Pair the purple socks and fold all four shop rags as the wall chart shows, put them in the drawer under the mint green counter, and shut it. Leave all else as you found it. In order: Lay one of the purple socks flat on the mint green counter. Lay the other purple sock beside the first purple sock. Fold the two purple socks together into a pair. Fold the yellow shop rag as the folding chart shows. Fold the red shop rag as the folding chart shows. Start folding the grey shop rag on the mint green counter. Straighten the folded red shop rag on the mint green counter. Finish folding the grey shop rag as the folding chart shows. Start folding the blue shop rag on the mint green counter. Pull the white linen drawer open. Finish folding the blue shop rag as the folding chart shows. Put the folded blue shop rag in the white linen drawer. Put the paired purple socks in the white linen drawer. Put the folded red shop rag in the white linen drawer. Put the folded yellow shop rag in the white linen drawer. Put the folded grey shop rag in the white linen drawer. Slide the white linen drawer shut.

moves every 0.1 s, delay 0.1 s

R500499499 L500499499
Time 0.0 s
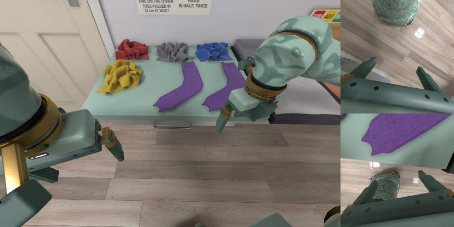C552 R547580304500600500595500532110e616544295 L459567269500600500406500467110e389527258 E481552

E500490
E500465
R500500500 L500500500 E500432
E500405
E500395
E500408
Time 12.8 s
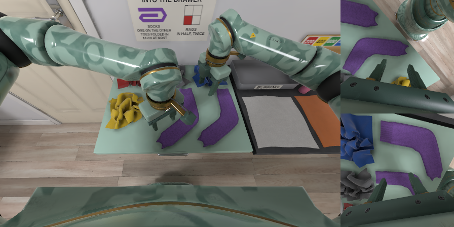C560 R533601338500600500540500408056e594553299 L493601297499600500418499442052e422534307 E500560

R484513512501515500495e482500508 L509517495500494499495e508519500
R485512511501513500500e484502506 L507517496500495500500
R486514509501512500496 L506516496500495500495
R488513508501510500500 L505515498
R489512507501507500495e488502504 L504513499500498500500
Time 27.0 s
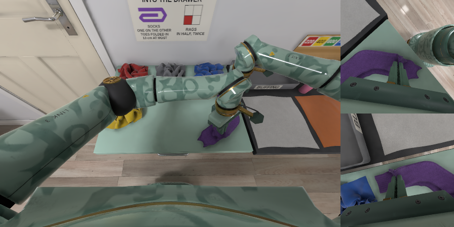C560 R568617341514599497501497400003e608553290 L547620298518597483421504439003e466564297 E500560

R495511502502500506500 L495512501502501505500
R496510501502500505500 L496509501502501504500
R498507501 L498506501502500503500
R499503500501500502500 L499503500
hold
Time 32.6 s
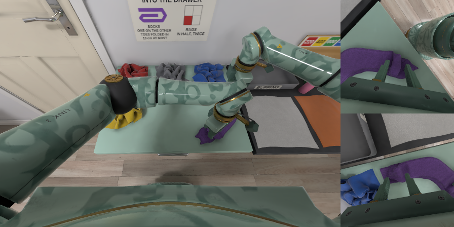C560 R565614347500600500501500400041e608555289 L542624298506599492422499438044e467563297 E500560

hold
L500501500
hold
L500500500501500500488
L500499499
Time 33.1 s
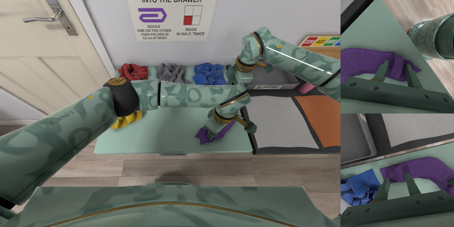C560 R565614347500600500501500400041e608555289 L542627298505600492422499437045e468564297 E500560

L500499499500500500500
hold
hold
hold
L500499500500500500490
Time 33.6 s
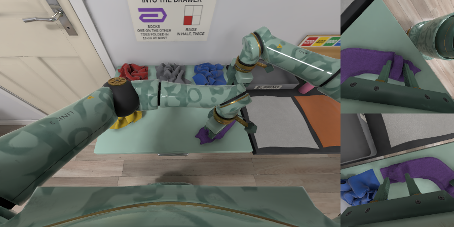C560 R565614347500600500501500400041e608555289 L543627298505600492422499437033e468563297 E500560

hold
L500500499500500500497
L500500499
hold
hold
L500499500500500500490
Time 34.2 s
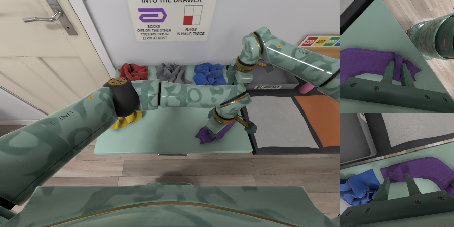C560 R565614347500600500501500400041e608555289 L543627298505600492422499437020e468563297 E500560

hold
hold
L499500499
L499500499500500500495
L500500499500500500495
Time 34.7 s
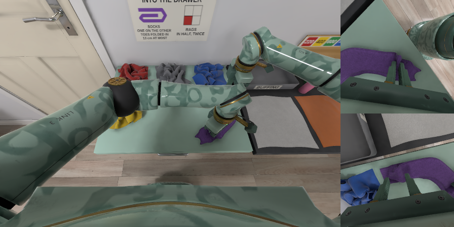C560 R565614347500600500501500400041e608555289 L542627298505600492422499437004e468563297 E500560

hold
hold
hold
L499499500500500500490
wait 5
L500497500
L500493500
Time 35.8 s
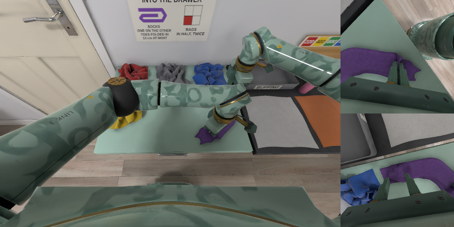C560 R565614347500600500501500400041e608555289 L542627298505600492422499437004e468563297 E500560

L500489501500501500500
L499487501500502500500
L498488502500502500500
L498491503501503500500
L497494504501504500500
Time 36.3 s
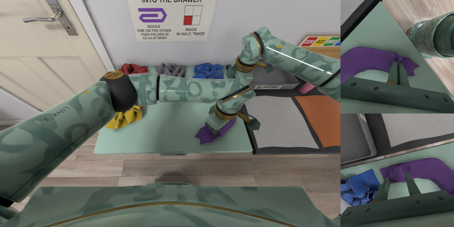C560 R565614347500600500501500400041e608555289 L542621299505600492421500439004e467560298 E500560

L496497505501506500500
L493499508502510499500
L491499510503513499500
L490499511503514499500
L490499513504515499500
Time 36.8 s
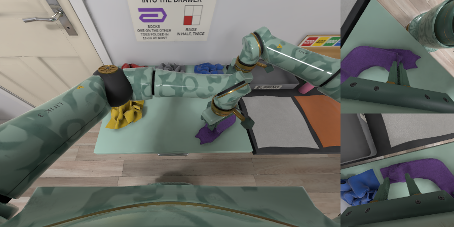C560 R565614347500600500501500400041e608555289 L539620303505600495412502453004e465558300 E500560

L490499512504515500500
L491499511503514500500e492498504
L493499509502511500500
L496500507502508500500
L500501506501505500500
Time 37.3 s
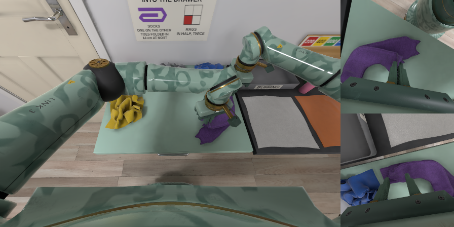C560 R565614347500600500501500400041e608555289 L534620309505600499403504475004e460555302 E500560

L503504504501503500500
L507507503500502500500
L510510502500502500500
L511510502
L510510502501501499500
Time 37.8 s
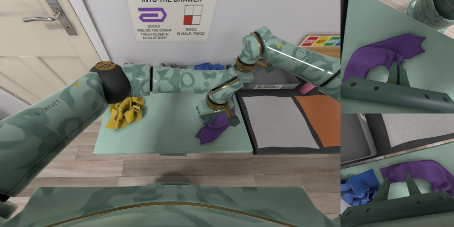C560 R565614347500600500501500400041e608555289 L537623311504600499402504480004e464556301 E500560

L508508501
L506506501
L503502500500501500500
hold
hold
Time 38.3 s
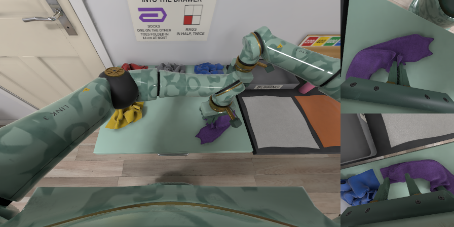C560 R565614347500600500501500400041e608555289 L541627312505600499402505481004e468558299 E500560

hold
L499500502500501500500
L499500505501503500500
L498499507501505500500
L498498508500507500500
L498499508500506500500
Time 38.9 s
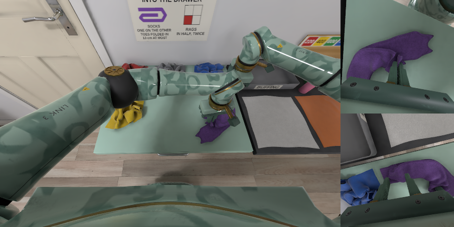C560 R565614347500600500501500400041e608555289 L540626314505600500401505486004e468557299 E500560

L499499506501504500510
L500499503501502500505
L502499501
L503500500500500500508
L504500499500500500517
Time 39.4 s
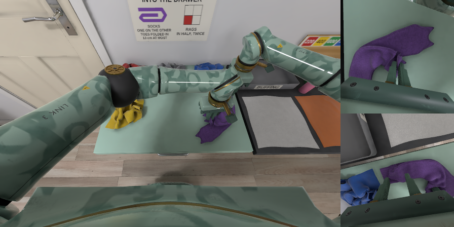C560 R565614347500600500501500400041e608555289 L540626316505600500400505491007e468556299 E500560

L503500499
L502499500500500500503
L501496500500499500500
L500492499500498500503
L498488499500497500500
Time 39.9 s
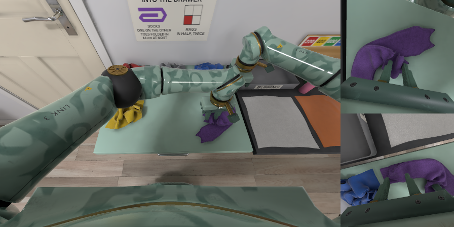C560 R565614347500600500501500400041e608555289 L541625316504600500401504490030e470556298 E500560

L496485499500496500503
L496484500500495500500
L496484500499495500503
L498487499499496500500
L498490499
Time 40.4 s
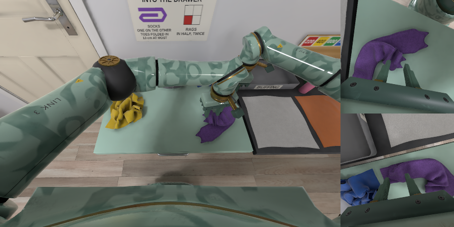C560 R565614347500600500501500400041e608555289 L540618316505600500402505483036e467552301 E500560

L499495499500499500500
L499498500
hold
hold
L499501501500501500497
L497504503500503501496
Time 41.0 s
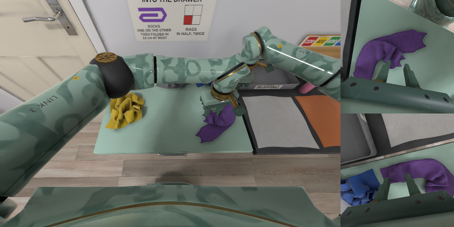C560 R565614347500600500501500400041e608555289 L539616316505600499402505481035e467551301 E500560

L494508505500506502500
L493510506501507502500
L492511507501508502500
L492512507500508502496
L494512506500507502500
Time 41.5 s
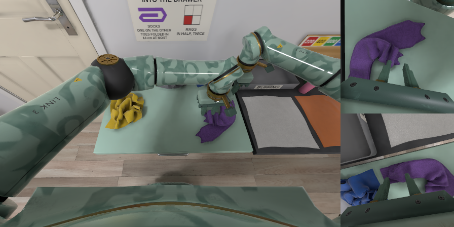C560 R565614347500600500501500400041e608555289 L536621319501600500400501493028e467552301 E500560

L496511504500504501500
L498509501500502501500
L500508500
L501508499
L501508500
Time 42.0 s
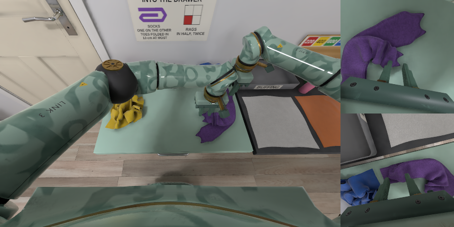C560 R565614347500600500501500400041e608555289 L535627321499600499400499498028e468554300 E500560

L501506500
L501504500
hold
hold
L500502499500500500492
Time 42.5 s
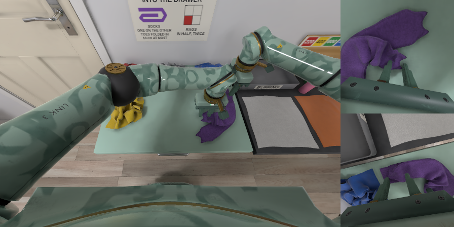C560 R565614347500600500501500400041e608555289 L535629321500600499400500498028e469555299 E500560

hold
hold
hold
L499502500500500500495
hold
hold
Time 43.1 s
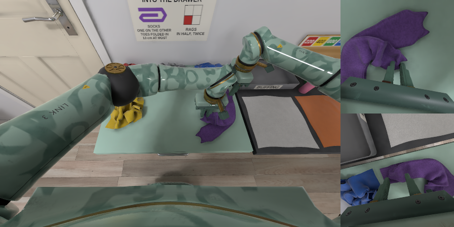C560 R565614347500600500501500400041e608555289 L535628321500600499400500499015e469555299 E500560

hold
L499502500500500501495
hold
hold
hold
L498502500500500500496
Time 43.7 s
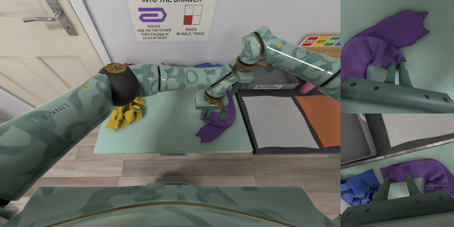C560 R565614347500600500501500400041e608555289 L535628321500600499400500499010e469555299 E500560

hold
L499502500500499501504
hold
L499502499500500500495
Le499505499
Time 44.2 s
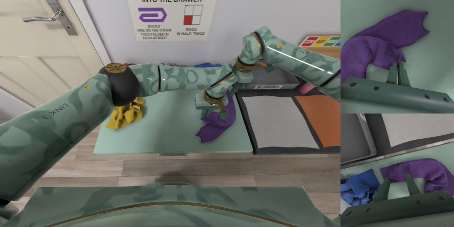C560 R565614347500600500501500400041e608555289 L535628321500600499400500498005e469555299 E500560

hold
hold
hold
hold
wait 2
L498500499
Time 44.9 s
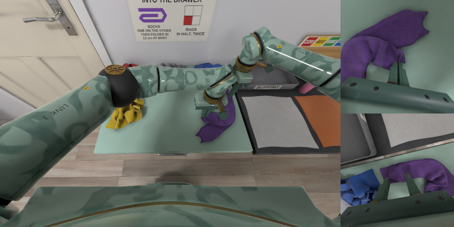C560 R565614347500600500501500400041e608555289 L535629321500600500400500498002e468557299 E500560

L496496498500499501500
L495490497500498501500
L493485496500497500500
L492484495500497500500
L492484494500497500500
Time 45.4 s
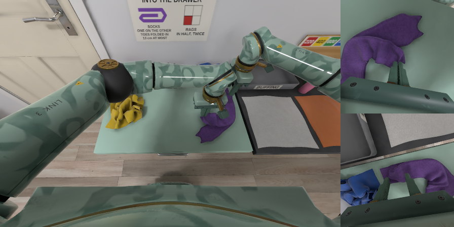C560 R565614347500600500501500400041e608555289 L533624320500600500400500495002e465554301 E500560

L493486493500496501500
L494490492499495500500
L496495491499494500500
L497497489500493500500
L497499487500492501500
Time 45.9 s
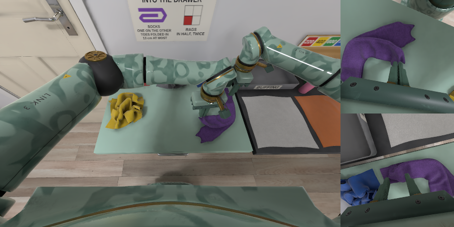C560 R565614347500600500501500400041e608555289 L530619316500600499401500487002e460552303 E500560

L497499484500490501500
L498499482500489500500
L498499481500488500500
L498500481499488500500e496509499
L498500483499489500500
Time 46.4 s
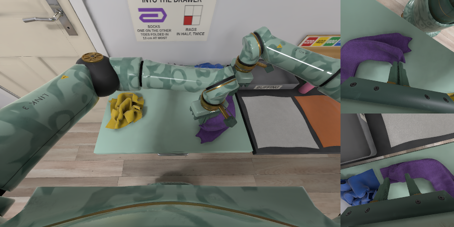C560 R565614347500600500501500400041e608555289 L529619307500600500405500468002e458553304 E500560

L498500486500491500500
L499500487500492501500
L499501489500494501500
L499502491500495500500
L498505493500496500500
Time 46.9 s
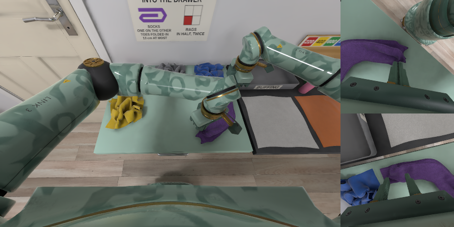C560 R565614347500600500501500400041e608555289 L529619301499600500411499455002e457556303 E500560

L498507494500496500500
L499508494500497500500
L499508495500497500500
L499506496500498500500
L500504497500498500500
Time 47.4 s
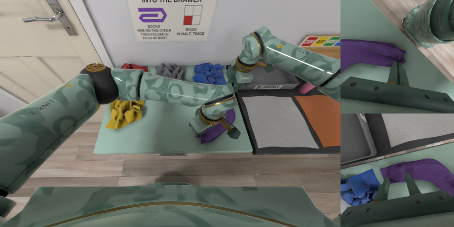C560 R565614347500600500501500400041e608555289 L528623298500600500414499449002e456559302 E500560

hold
hold
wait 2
L500501499
L501503498
L501506496
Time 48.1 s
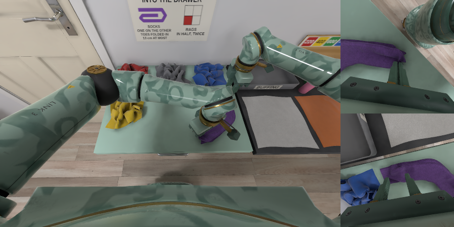C560 R565614347500600500501500400041e608555289 L528624297500600499414499448002e457560302 E500560

L502507495
L502506495
L501504496500500500510
L500502498500500500508
L499501499500500500512
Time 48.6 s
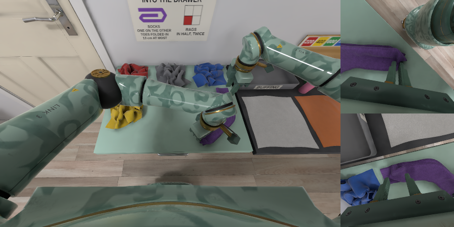C560 R565614347500600500501500400041e608555289 L529627295500600499414499449011e458561301 E500560

L498500499
L497499499500500500503
L497495499
L497490498500500500503
L496484498
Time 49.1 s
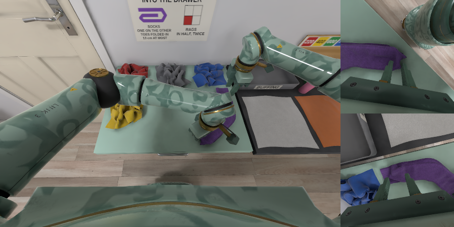C560 R565614347500600500501500400041e608555289 L528626295500600499414499449026e457561301 E500560

L495480499500500500504e494492504
L494479499
L493480499
L490483499
L486486500500499500500
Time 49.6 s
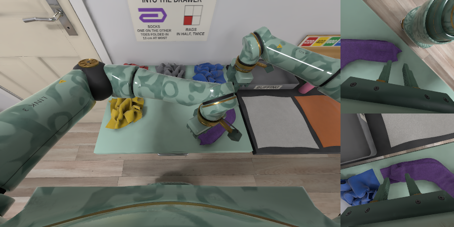C560 R565614347500600500501500400041e608555289 L525617294500600500414500448030e454557304 E500560

L480488501500498500500
L474488501500498500503
L468488501500497500500
L463488502500496501500
L458489503500496501500e459496501
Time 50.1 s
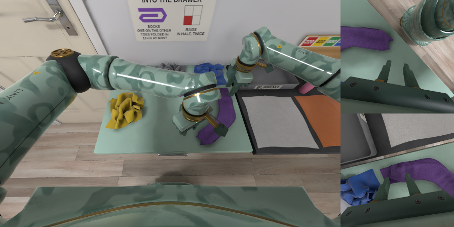C560 R565614347500600500501500400041e608555289 L512610295501600500417500445033e442552306 E500560

L455489504500496501503
L451490504500495500500
L449490504500494500500
L447490503499494501500
L447490503499494501500
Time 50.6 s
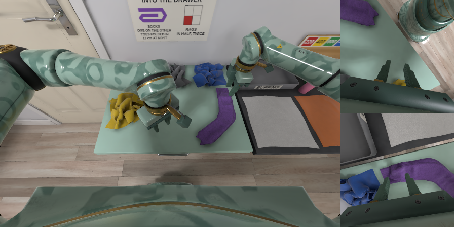C560 R565614347500600500501500400041e608555289 L488605297501600500422501438036e418549304 E500560

L447491504500494501500e447493478
L446491504500494501504
L447492504499494501500
L450492504500494501500
L453493504500494501500
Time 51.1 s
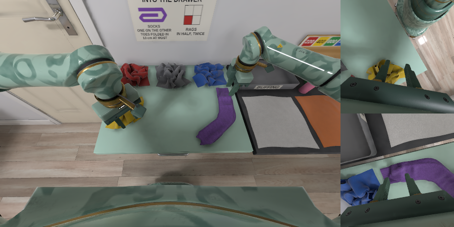C560 R565614347500600500501500400041e608555289 L460600299501600499429500430040e391544292 E500560

L456494504500495500500
L460495503500496500500
L465495502500496501503
L471496502500496501500
L476497502
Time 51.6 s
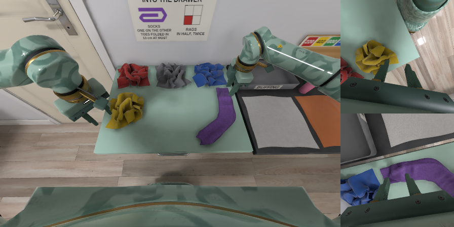C560 R565614347500600500501500400041e608555289 L439597300500600500435500424043e373540274 E500560

L483498502500498500500
L489498501
L495499500
hold
hold
